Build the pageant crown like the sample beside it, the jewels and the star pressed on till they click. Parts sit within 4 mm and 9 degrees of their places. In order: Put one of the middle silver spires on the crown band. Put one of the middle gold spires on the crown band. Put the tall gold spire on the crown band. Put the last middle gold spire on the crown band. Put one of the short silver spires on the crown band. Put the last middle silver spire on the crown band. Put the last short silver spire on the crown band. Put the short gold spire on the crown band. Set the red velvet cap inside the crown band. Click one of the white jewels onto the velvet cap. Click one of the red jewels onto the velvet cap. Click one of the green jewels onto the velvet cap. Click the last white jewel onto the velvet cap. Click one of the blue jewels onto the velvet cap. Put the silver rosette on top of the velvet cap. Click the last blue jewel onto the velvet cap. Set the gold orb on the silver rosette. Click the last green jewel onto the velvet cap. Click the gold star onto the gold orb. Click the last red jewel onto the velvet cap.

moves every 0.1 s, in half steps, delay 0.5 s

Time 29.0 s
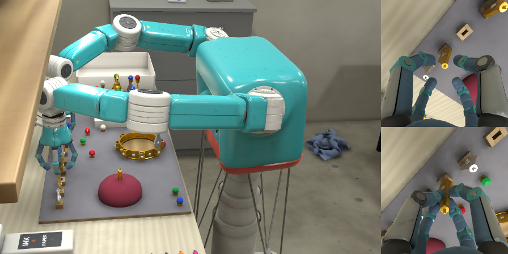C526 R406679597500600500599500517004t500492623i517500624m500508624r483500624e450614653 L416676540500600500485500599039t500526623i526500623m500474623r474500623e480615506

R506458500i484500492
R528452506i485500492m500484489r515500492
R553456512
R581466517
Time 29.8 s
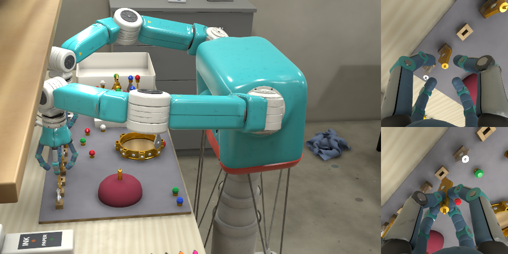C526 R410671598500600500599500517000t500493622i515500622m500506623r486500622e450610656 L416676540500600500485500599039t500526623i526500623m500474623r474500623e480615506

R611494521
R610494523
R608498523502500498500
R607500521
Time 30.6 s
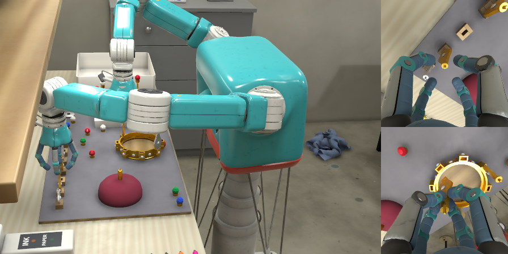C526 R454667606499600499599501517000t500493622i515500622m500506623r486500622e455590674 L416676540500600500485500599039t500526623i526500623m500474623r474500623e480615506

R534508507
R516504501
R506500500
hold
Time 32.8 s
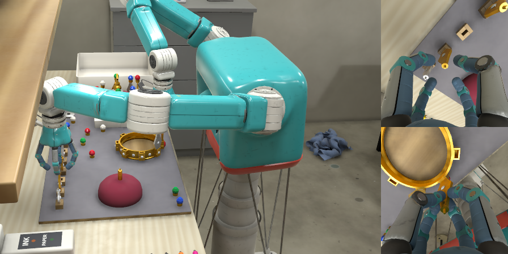C526 R482675611500600500599500516000t500493622i515500623m500506623r486500622e458586669 L416676540500600500485500599039t500526623i526500623m500474623r474500623e480616506

Ri485499492r514499493
hold
Rt500508496i489499495m500487493r510499496 L502502500t500495500i495500500m500505500r506500500
Rt500502499i497500499m500496498r503500499 L502520502500498500500
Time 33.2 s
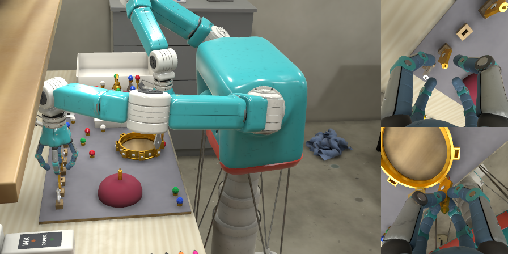C526 R482675611500600500599500516000t500493622i515500623m500506623r486500622e458586669 L416676540500600500485500599039t500526623i526500623m500474623r474500623e480616506

R502496500t500499500i501500500m500501500r499500500 L504536502500496500500t500495500i494500500m500505500r506500500
Rt500498500i502500500m500502500r498500500 L502538500t500495500i494500500m500505500r506500500
Rt500497499i503500499m500503499r497500499 L502528500t500495500i494500500m500505500r506500500
Rt500495500i504500500m500505500r496500500 L502514500t500495500i494500500m500505500r506500500
Rt500485500i513500500m500516500r487500500 L502502500t500495500i494500500m500505500r506500500
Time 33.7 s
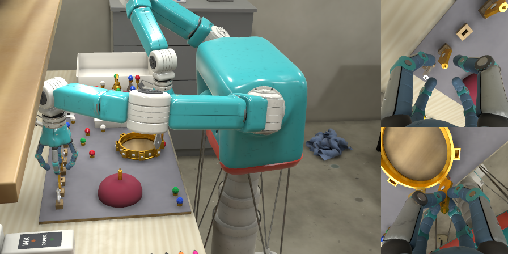C526 R482675611500600500599500516000t500493623i515500623m500507623r485500623e458586669 L416677540500600500485500599034t500523623i525500623m500476623r476500624e479617506

Rt500485501i511500501m500516500r489500501 L502498500t500497500i494500500m500501500r506500500
R502494500i506500500r494500500 Lt500501500i494500500r506500500
R500476500i501500500r499500500 Li494500499r507500499
R496456500i499500500r501500500 Li493500499r507500499
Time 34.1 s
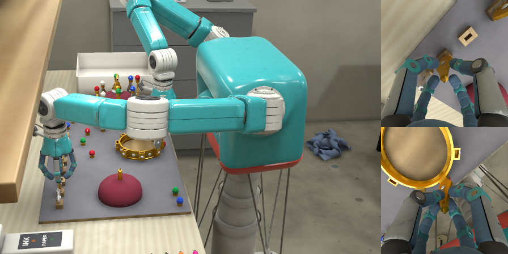C526 R482675611500600500599500516005t500491623i517500623m500509623r483500623e458586669 L416684541500600500483500599024t500518623i519500624m500481623r482500624e479620506

R486442499 Li494500499r506500499
R468438499 Lt500499499i498500499m500502499r502500499
R436452499 Lt500494498i493500496m500508497r508500495
R412474497 Lt500490495i487500492m500514493r514500491
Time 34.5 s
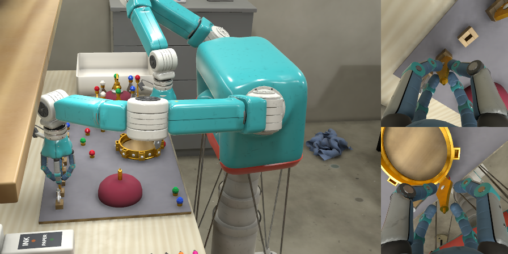C526 R482675611500600500599500516035t500476623i527500623m500523623r473500623e458585669 L417685541500600500483500599021t500516624i512500624m500482624r489500624e479620506

R400494498 Lt500488494i483500489m500517491r518500488
R400506498500500502500 Lt500491495i486500491m500514493r515500491
R398514498e484528503 Lt500493497i489500493m500511495r512500493
R400518498 L502492500
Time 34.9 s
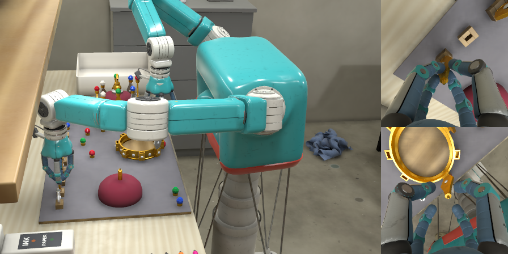C526 R477662611500600500599500516039t500474623i526500623m500526623r474500623e460582677 L417685541500600500483500599021t500517623i508500624m500482623r492500624e479620506

R402522498 L502476500
R402524498 L506462504
R402526498 L519462518500506500500
R404526498 L534472531500516500500
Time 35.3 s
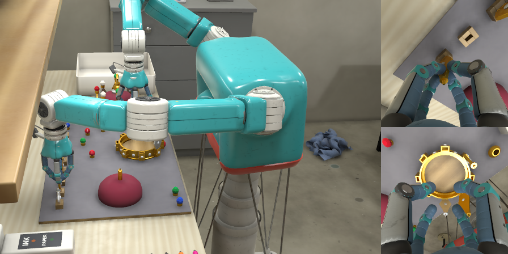C526 R457661611500600500599500516039t500474623i526500623m500526623r474500623e458587680 L417685541500600500483500599017t500514622i507500623m500484622r494500623e479620506

R404528498 L543480540500526500500
R408528498 L545486540500532500500
R422526498 L543488540500536500500
R438526499 L541490537500536500500
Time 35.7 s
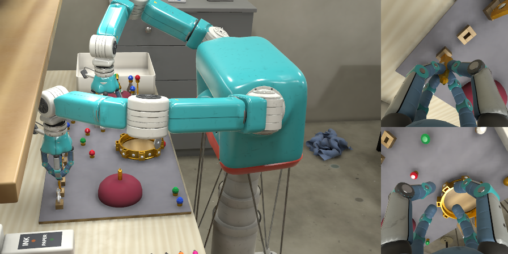C526 R432667611500600500599500516039t500474623i526500623m500526623r474500623e452598677 L417680541500600500484500599018t500515623i507500623m500484623r494500623e480617505

R462524499 L541490535500536500500
R482520501 L539492535500536500500
R494508500 L537492535500536500500
L537492535500536498500
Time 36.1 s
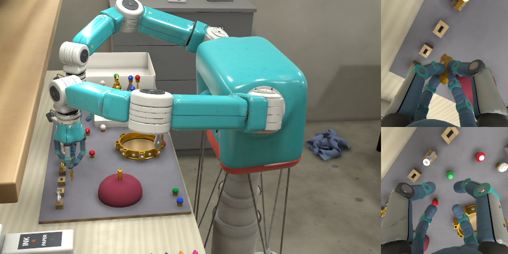C526 R413673611501600501599499516039t500474623i526500623m500526623r474500623e450605671 L425677549500600500501500600018t500515623i507500623m500484623r494500623e481614504

L537492533500536498500
L537492533500536500500
L537492533500536500500
L537492533500536500500
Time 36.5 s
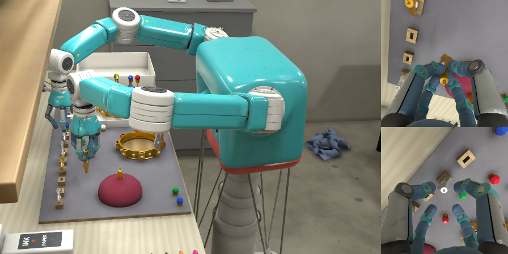C526 R404679611500600501599500516039t500474623i526500623m500526623r474500623e448612666 L434675557500600500528500596018t500515623i507500623m500484623r494500623e481613503

L537494535500536500500e495492516
L537494535500536500500e495492516
L537494533500536498500e495494516
L537494533500536498500e495496514
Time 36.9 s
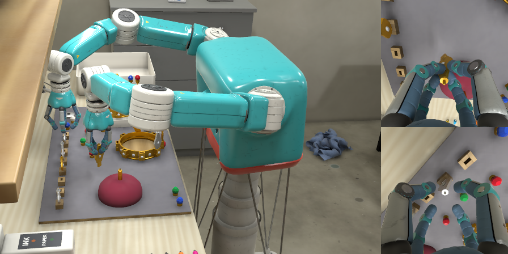C526 R403679611500600501599500516039t500474623i526500623m500526623r474500623e448613666 L441674564500600500554500584018t500515623i507500623m500484623r494500623e481612504

L537494535500536500500
L539494537500536500500
L543496540500536500500
L543498540500536500500
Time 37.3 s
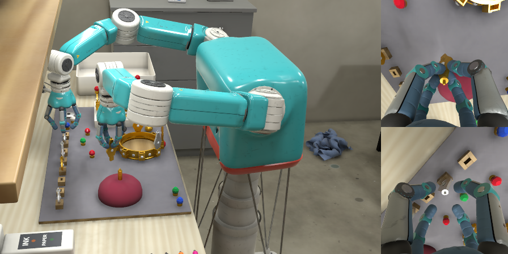C526 R403679611500600500599500516039t500474623i526500623m500526623r474500623e448613666 L449673572500600500575500566018t500515623i507500623m500484623r494500623e480611507

L545500540500534500500
L543502538500530500500
L532506529502518500500
L522508520
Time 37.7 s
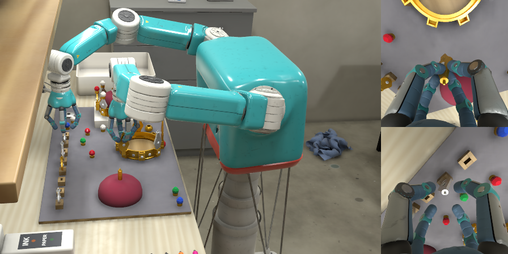C526 R403679611500600501599500516039t500474623i526500623m500526623r474500623e448612666 L457673580500600500590500543018t500515623i507500623m500484623r494500623e478610511

L511504509
L504500502500500500500
hold
hold
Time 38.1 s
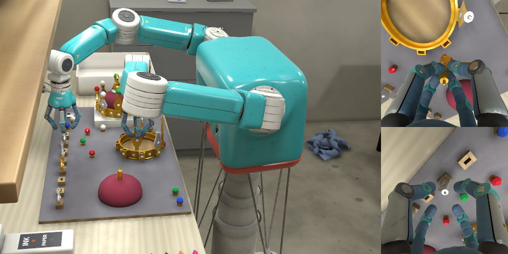C526 R404679611500600501599500516039t500474623i526500623m500526623r474500623e448613666 L466673588500600500598500519018t500515623i507500623m500484623r494500623e476610518

hold
L502500500
L502502498498500500500
L502504498
L502506500
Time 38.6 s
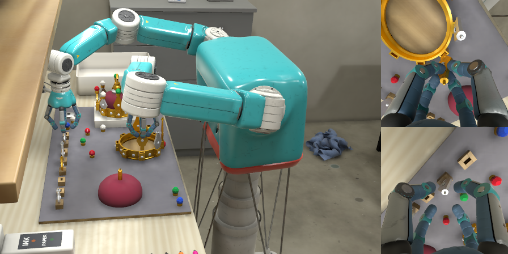C526 R403679611500600501599500516039t500474623i526500623m500526623r474500623e448613666 L469675591500600501599500516018t500515623i507500623m500484623r494500623e476611520

L502508500t500492496i490499494r511499494
L502508500
L502506500
L502506500
L502508500
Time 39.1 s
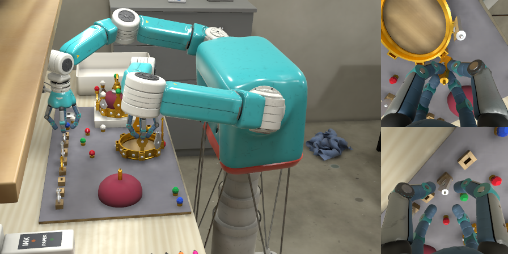C526 R403679611500600500599500516039t500474623i526500623m500526623r474500623e448612666 L469676590500600500599500516018t500515623i507500623m500484623r494500623e475612520

L502508500
L502508500
L502506500
L502506500
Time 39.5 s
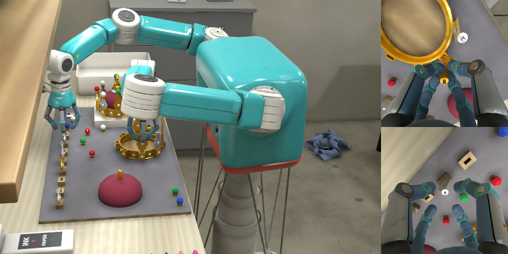C526 R403679611500600500599500516039t500474623i526500623m500526623r474500623e448612666 L469678591500600500599500516017t500515623i507500623m500484623r493500623e475613520

L502498500t500491495i488499493m500514494r514499492
L502496500t500490495i487499492m500515493r515499491
Li487499492r515499491
Li487499492r514499491
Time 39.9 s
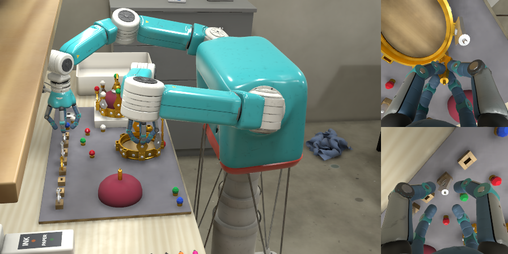C526 R403679611500600500599500516039t500474623i526500623m500526623r474500623e448612666 L469680590500600500599500516017t500515623i507500623m500484623r493500623e475614520

Li487499492r514499491
hold
Rt500502500i499500500m500498500r502500500 Lt500491495i488499493m500513493r513499492
R502508502t500506500i495500500m500495500r505500500 Lt500496498i494500497m500506497r506500497
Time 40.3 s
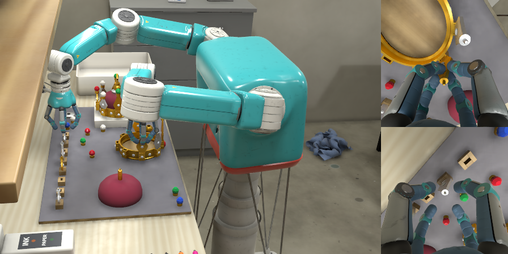C526 R403679611500600501599500516039t500474623i526500623m500526623r474500623e448613666 L469680590500600500599500516017t500514622i507500623m500484623r494500623e475614520

R500526502r505500500 L502496500t500501500i501500500m500499500r499500500
R500532502t500506500i495500500m500495500r505500500 Lt500502500i502500500m500498500r498500500
R502526502500498500500t500506500i495500500m500495500r505500500 Lt500503500i503500500m500497500r497500500
R502516500t500506500i495500500m500495500r505500500 Lt500504500i504500500m500497500r497500500
Rt500506500i495500500m500495500r505500500 Lt500509500i514500500m500491500r486500500
R502498500t500506500i495500500m500495500r505500500 Lt500509500i515500500r483500499
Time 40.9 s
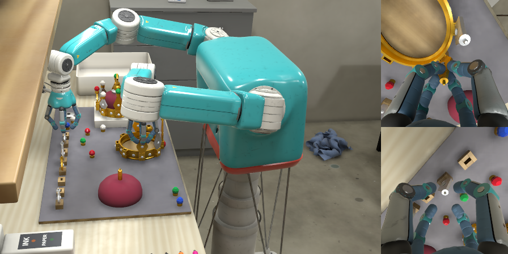C526 R404680611500600500599500516035t500476623i525500623m500524623r475500623e448613666 L469680590500600500599500516018t500515622i507500623m500484622r493500623e475614520

Rt500506500i497500500m500495500r501500500 Lt500505500m500495500
Rt500506500i500500499m500494500 L502484500i507500500r492500500
Rt500506499i500500499m500494499r500500499 L500466500
Rt500506499m500494499 L495454492
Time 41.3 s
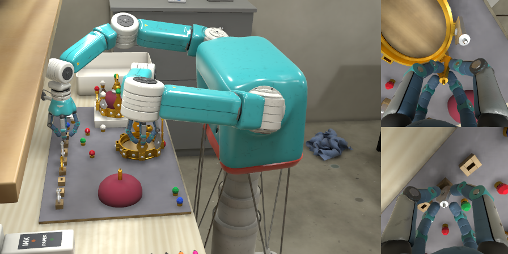C526 R403686611500600501599500517021t500484624i519500623m500519623r481500623e448616665 L469680591500600500599500516024t500518623i511500623m500481623r490500623e475614520

Rt500501500m500494500 L486452479
Rt500502499i498500499m500498499r503500499 L467464459
Rt500506496i491500496m500492495r510500496 L449478436
Rt500511493i486500493m500487491r515500493 L440492423
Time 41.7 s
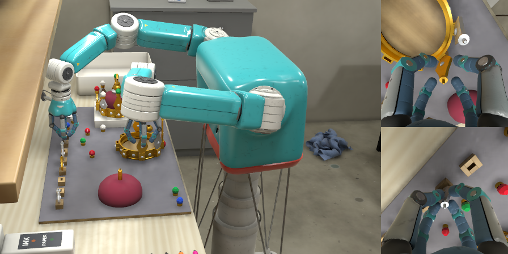C526 R403686611500600501599500517007t500492624i518500623m500512624r482500624e448616666 L469678591500600500599500516039t500526623i525500623m500474623r475500623e475612520

Rt500512493i485500493m500484490r516500492 L436500419
Ri485500492 L438506421
L438508421
R502484500i485500493r516500492 L438512419
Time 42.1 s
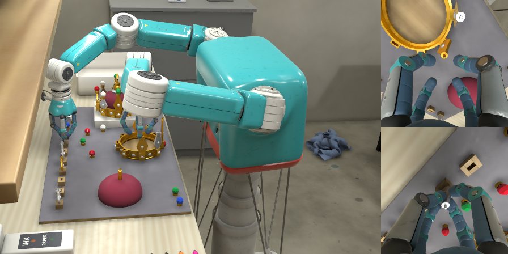C526 R403686611500600500599500517003t500493624i518500623m500509624r482500623e448616666 L465670586500600500599500516039t500526623i526500623m500474623r474500623e477609515

R502466500 L438514421
R516452503500508500500 L438514421
R540448507500518500500 L438514421e508512481
R557458511500526500500 L438514423500502500500e505510488
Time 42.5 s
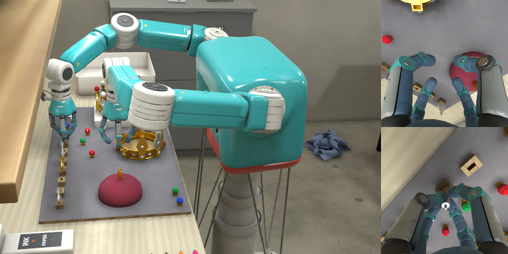C526 R403686611500600500599500517000t500495623i516500622m500508623r484500623e448616666 L450671566500600500599500516039t500526623i526500623m500474623r474500623e483613501

R567472514500532500500 L440514423
R571486514500536500500 L445514431500500502500
R569488512500538500500 L455510442
R569492512500538498500 L469510457
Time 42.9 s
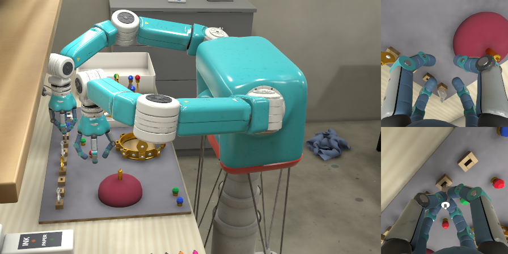C526 R405681611500600501599500514000t500495623i515500622m500508623r485500623e448613667 L437674550500600500599500516039t500526623i526500623m500474623r474500623e485616496

R569494514502538498500t500511493i487500494m500484490r514500493 L480512472
R569496514502536498500 L489508487
R571496514500536500500
R571500514500534500500e515468513
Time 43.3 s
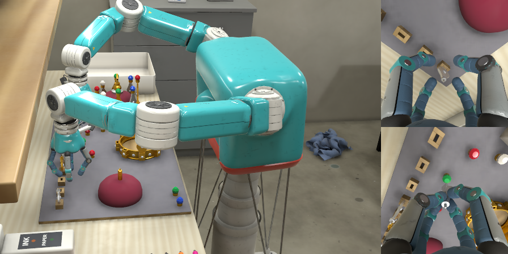C526 R418675614499600500600501491000t500495623i515500622m500508623r485500622e450603676 L424678533500600500599500516039t500526623i526500623m500474623r474500623e485619495

R569504514500532498500
R555508509500524498500
R538510507500514500500
R518506503
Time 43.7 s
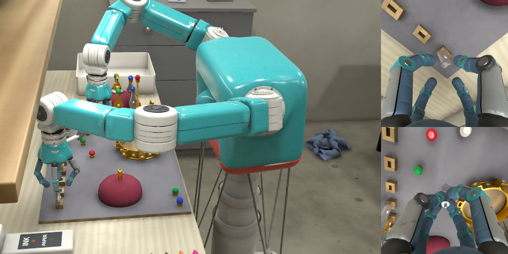C526 R433674616500600501593500464000t500495623i515500622m500508623r485500622e453597681 L419681526500600500599500516039t500526623i526500623m500474623r474500623e484621496

R506500500
hold
R502498500
Ri488499494r513499494
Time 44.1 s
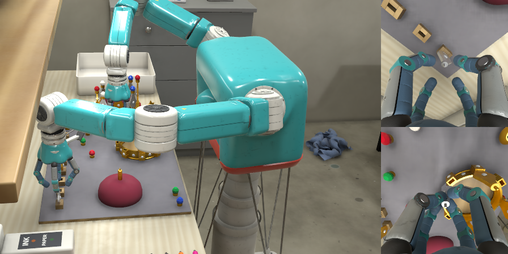C526 R447676619500600500583500444000t500495623i515500622m500508623r485500622e455592683 L419680526500600500599500516039t500526623i526500623m500474623r474500623e484621496

R502498502
R500500504
R500502504
R502506502
R502508500
R502506500
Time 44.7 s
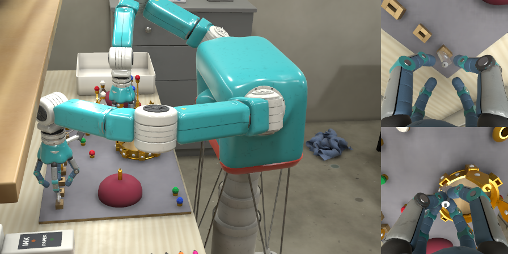C526 R449677619500600500581500442000t500495623i515500622m500508623r485500622e456592683 L419680526500600500599500516039t500526623i526500623m500474623r474500623e484621496

R502506500
R502508500
R502508500
R502506500
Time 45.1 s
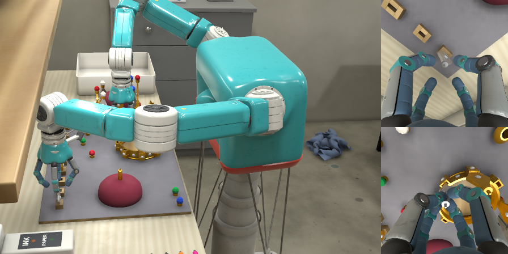C526 R449678619500600500581500442000t500495623i515500622m500508623r485500622e455592683 L419680526500600500599500516039t500526623i526500623m500474623r474500623e484621496

R502506500
R502506500
R502506500
R502498500
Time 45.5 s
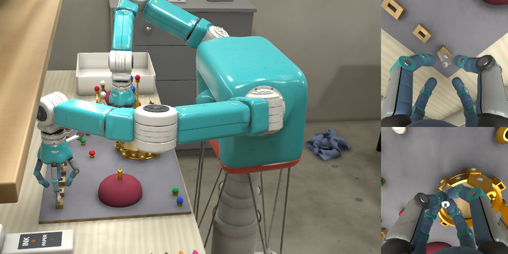C526 R449680619500600500581500442000t500495623i515500622m500508623r485500622e455593683 L419680526500600500599500516039t500526623i526500623m500474623r474500623e484621496

hold
Rt500512492i488499494m500483489r512499494
hold
hold
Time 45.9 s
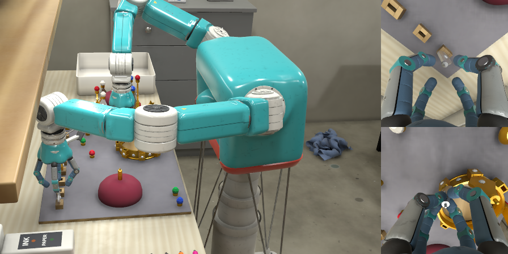C526 R449682619500600500581500442000t500495623i515500622m500508623r485500622e454594682 L419680526500600500599500516039t500526623i526500623m500474623r474500623e484621496

hold
Rt500511493i488499495m500484490r512499495
R502496500t500505497i494499498m500492496r506499498
Rt500499500i501500500m500501500r499500500
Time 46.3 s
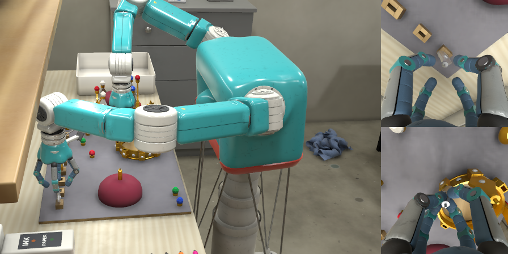C526 R449682619500600500581500442000t500495623i515500622m500508623r485500622e454594682 L419681526500600500599500516039t500526623i526500623m500474623r474500623e484621496

Rt500498500i502500500m500502500r498500500
Rt500498500i503500500m500503500r497500500
Rt500497500i504500500m500503500r496500500
Rt500488500i509500500m500509500r491500500
Rt500482500i514500501m500514500r487500501
R500494500i510500501r491500501
R500476500i504500501r497500500
R498458498500498500500i498500500m500504500r501500500
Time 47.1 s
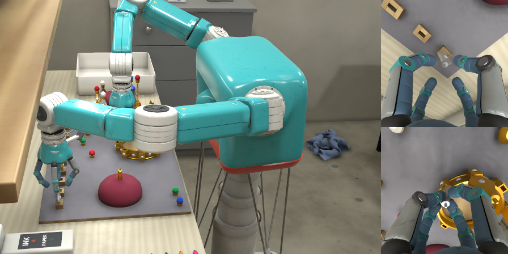C526 R449682619500600500581500442005t500493623i516500622m500511623r484500623e454594682 L419680526500600500599500516039t500526623i526500623m500474623r474500623e484621496

R483452483500490500500
R463456467500482500500i498500500
R446470451500472500500
R438484443500466500500
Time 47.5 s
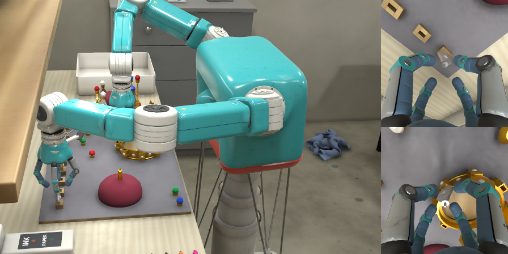C526 R449682619500600500581500442032t500477623i528500623m500522623r473500623e454594682 L419680526500600500599500516039t500526623i526500623m500474623r474500623e484621496

R440492443500464500500
R440496445500462500500
R440500445500462502500
R440500445498462502500
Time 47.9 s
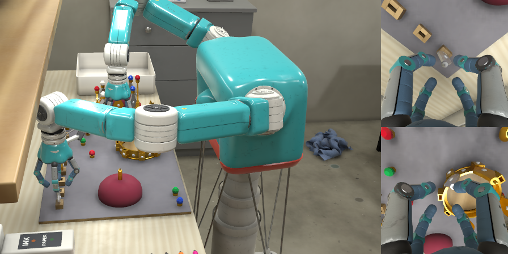C526 R443672614500600500587500451039t500474623i526500623m500526623r474500623e454593679 L419680526500600500599500516039t500526623i526500623m500474623r474500623e484621496

R438502445498462502500
R438504445500462502500
R440506445500466502500
R446508451498472502500
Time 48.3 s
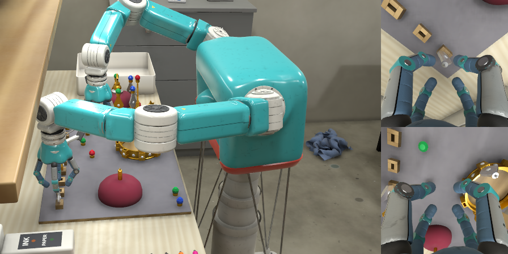C526 R431671603501600501596499473039t500474623i526500623m500526623r474500623e452598669 L419680526500600500599500516039t500526623i526500623m500474623r474500623e484621496

R461510465498484502500
R476510480500494502500
R489504491500498502500
R496500498
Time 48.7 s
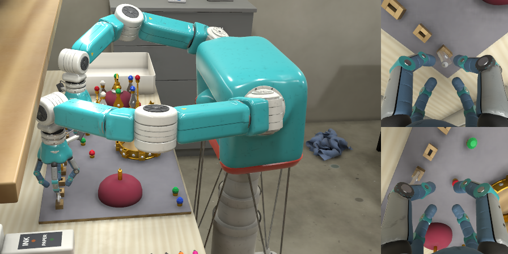C526 R418672591501600501600499502039t500474623i526500623m500526623r474500623e451608654 L419680526500600500599500516039t500526623i526500623m500474623r474500623e484621496

hold
hold
R502516502t500504500i496500500m500496500r504500500
R502534504500498500500t500505500i495500500m500495500r505500500
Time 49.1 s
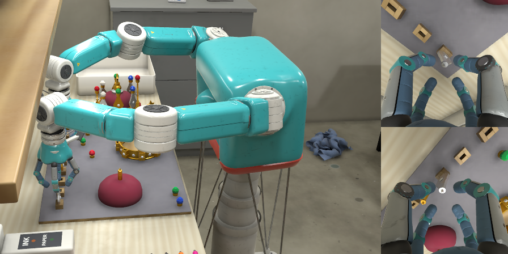C526 R409674583501600500599499515039t500474623i526500623m500526623r474500623e456617638 L419680526500600500599500516039t500526623i526500623m500474623r474500623e484621496

R500538504t500505500i495500500m500495500r505500500
R500528502t500505500i495500500m500495500r505500500
R502516500t500505500i495500500m500495500r505500500
Rt500505500i495500500m500495500r505500500
